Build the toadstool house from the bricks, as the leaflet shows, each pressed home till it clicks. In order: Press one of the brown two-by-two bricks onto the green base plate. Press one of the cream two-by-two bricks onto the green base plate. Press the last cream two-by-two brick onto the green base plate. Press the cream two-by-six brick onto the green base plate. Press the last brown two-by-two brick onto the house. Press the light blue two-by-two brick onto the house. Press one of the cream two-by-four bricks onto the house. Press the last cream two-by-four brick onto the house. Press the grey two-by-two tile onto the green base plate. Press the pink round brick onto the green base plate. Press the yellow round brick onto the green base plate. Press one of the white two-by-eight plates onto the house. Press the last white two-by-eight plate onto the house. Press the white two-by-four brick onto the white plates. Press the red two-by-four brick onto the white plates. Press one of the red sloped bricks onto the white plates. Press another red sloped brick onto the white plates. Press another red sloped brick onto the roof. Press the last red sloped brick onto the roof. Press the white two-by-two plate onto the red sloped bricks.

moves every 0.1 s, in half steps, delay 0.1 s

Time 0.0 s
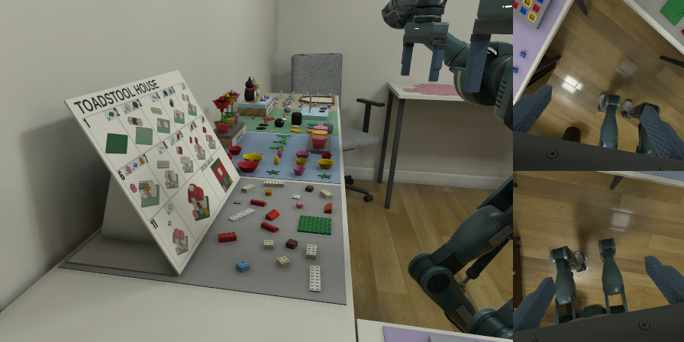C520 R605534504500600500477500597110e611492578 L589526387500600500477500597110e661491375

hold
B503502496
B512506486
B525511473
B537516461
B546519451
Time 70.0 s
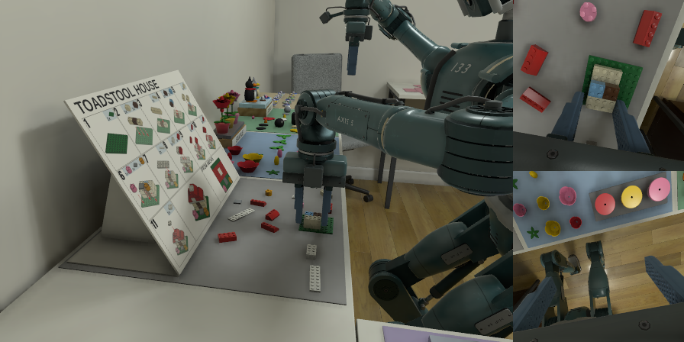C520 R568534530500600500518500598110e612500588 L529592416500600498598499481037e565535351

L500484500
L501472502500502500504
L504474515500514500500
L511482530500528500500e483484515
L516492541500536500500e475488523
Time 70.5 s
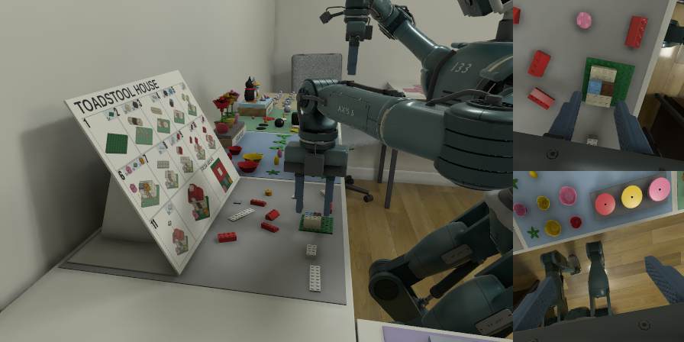C520 R568534530500600500518500598110e612500588 L530587419500600498597499474041e565534352

L517498547502536499500
L518502551501536498500
L518502551501536498500
L518504551502536499500
L518504551502534499500
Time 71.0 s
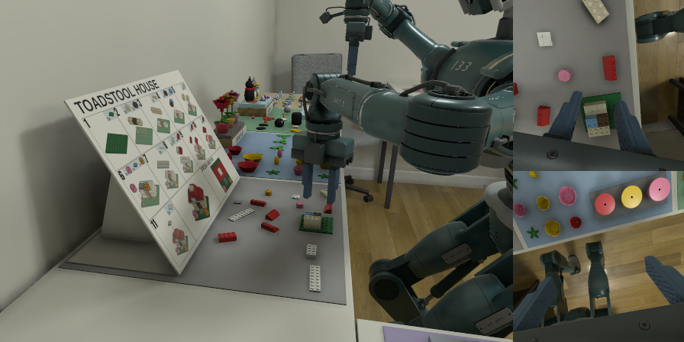C520 R568534530500600500518500598110e612500588 L535587432501600499582499443041e557532360

L518502551500534500500
L518502549500536500500
L518504549502536499500
L518504551502534499500
L518506551502534499500e476500542
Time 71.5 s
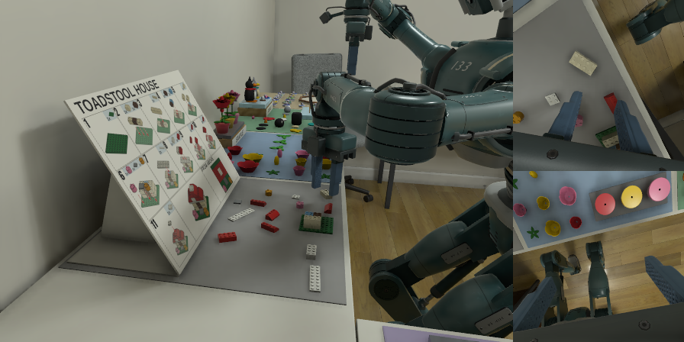C520 R568534530500600500518500598110e612500588 L540588446501600499559499419041e549533370

L517510547502536499500e479498543
L512516536502536499500
L507518525502532501500
L503512512502520499500
L503504503
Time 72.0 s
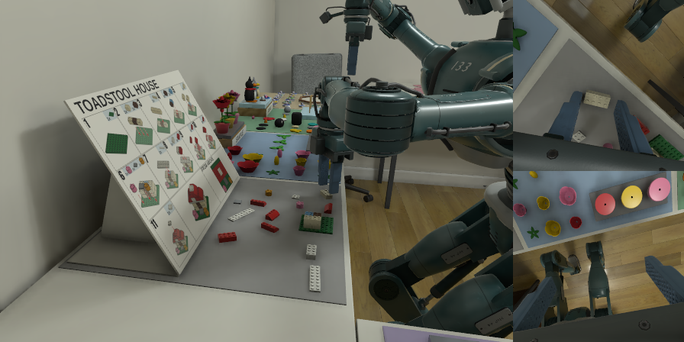C520 R568534530500600500518500598110e612500588 L543591456500600500530500405041e544534380

L500500500500500500500
hold
L500502500
L500510500
L500518500
L500518500
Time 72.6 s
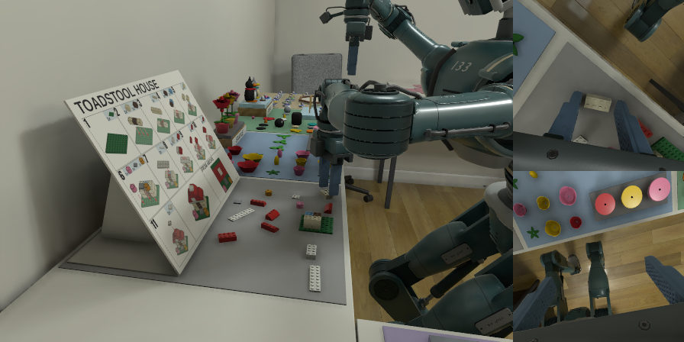C520 R568534530500600500518500598110e612500588 L543593456501600500529500404041e544535380

L502512499
L500506500
L500502500
hold
L500500500499500502460
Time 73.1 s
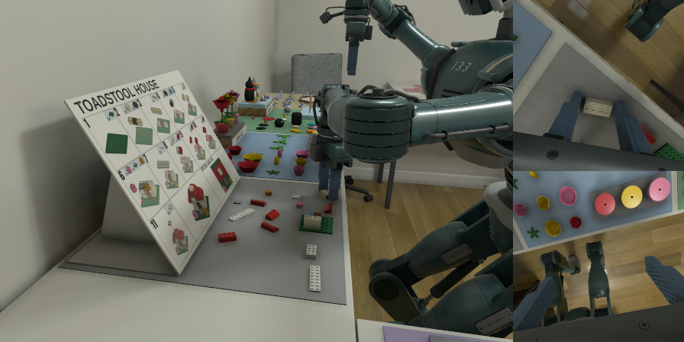C520 R568534530500600500518500598110e612500588 L543595456501600500530500404041e544536380

hold
L500500500500500500500
hold
L500496500
L500480500
